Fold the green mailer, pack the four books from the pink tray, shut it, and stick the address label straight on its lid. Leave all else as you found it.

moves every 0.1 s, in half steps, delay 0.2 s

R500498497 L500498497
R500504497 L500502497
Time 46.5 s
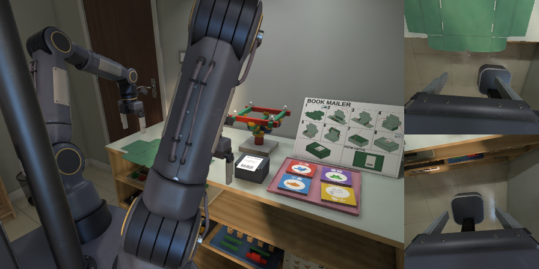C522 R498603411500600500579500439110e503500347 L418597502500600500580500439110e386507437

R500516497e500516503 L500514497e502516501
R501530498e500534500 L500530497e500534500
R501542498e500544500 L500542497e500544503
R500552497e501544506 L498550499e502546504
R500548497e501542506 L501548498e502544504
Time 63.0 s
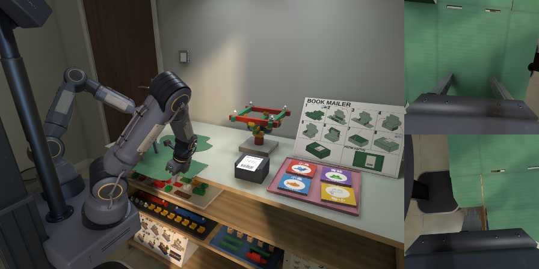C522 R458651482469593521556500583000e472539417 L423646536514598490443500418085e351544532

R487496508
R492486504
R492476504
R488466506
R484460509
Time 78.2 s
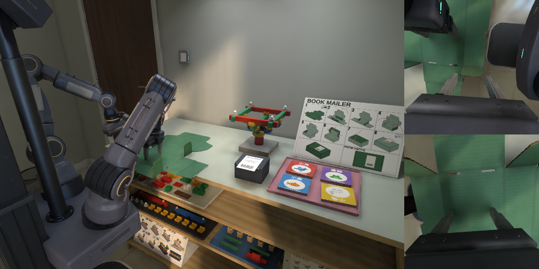C522 R426645534486599509556500583086e457547465 L391625525509600503444507417072e320527507

R500514497
hold
hold
hold
L498522499
L498546499
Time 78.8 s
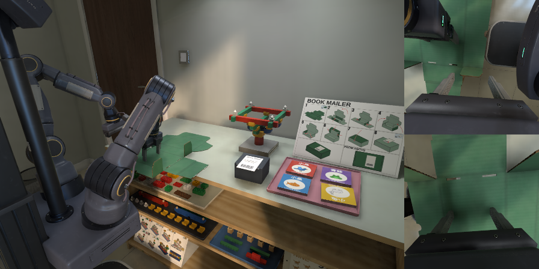C522 R424647536486599510556500583085e456548467 L391625525508600503444507417079e321527507

L498550499
L502544501500502500500
L505528506
L508512510
L508496513e501506513
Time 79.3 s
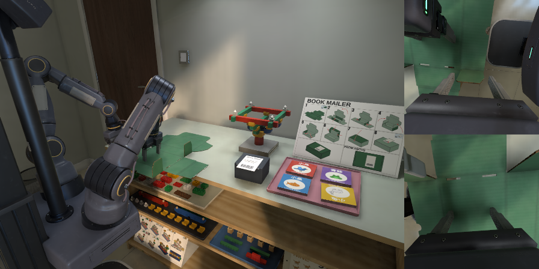C522 R424647536486599510556500583085e456548468 L391636526508600503444507418079e325530513

L508486513
L512478518
L517472524
L523472530
L525474534
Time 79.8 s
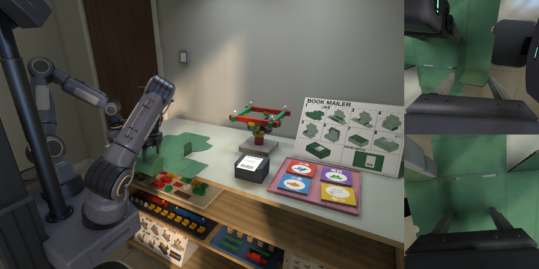C522 R424647536486599510556500583085e456548468 L394634530508600502443506418080e326531516

L529478539
L531484543
L529494542
L529502542
L527510538
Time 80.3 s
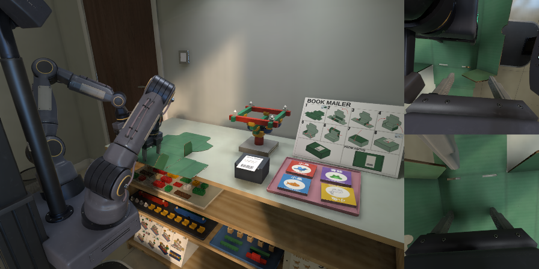C522 R424647536486599510556500583085e456548468 L399628538507600501443505418080e328533519

L523516533
L519520528
L514520522
L509520516
L504516508
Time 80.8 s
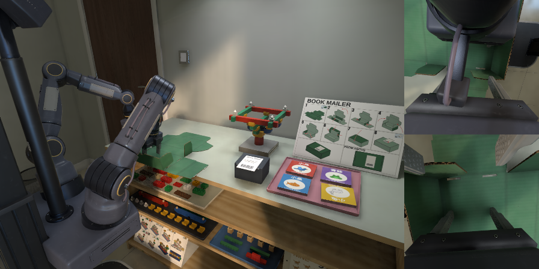C522 R424647536486598510556500583085e456548468 L406628547508600502443506418079e334537526

L500498503
L498476499503500500503
L502456504
L509454511500500500515
L527474538495500504500
